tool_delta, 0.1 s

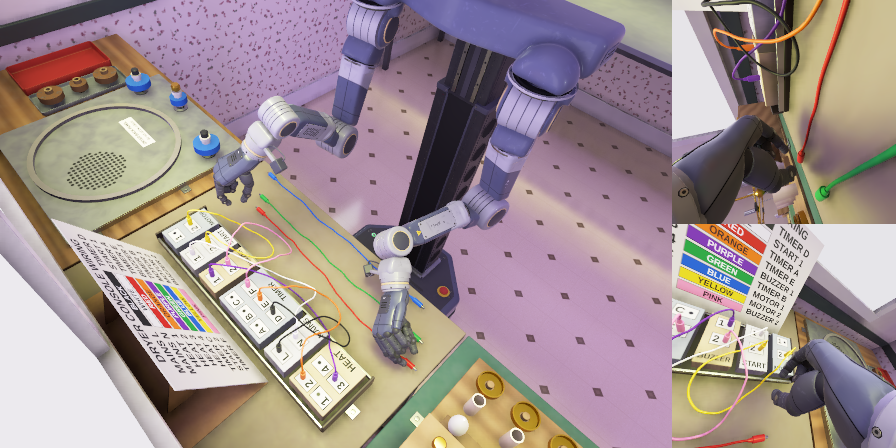R -186 791 697, -1 100 0, -94 -1 -34, 10, tips 15 29 124, 16 64 125, 7 44 74, -10 40 66, -21 39 59. L 209 887 366, 58 57 -58, 69 3 72, 10, tips 15 -29 124, 15 -65 125, 7 -43 74, -10 -40 66, -21 -39 59. Base. Camera 920, 5 78 63, 100 -7 0

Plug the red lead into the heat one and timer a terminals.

R490483507499483492501t500500500i500500500r500500501l501500499 L500500500i500500500m500500500r500500499l500500500 B500500500
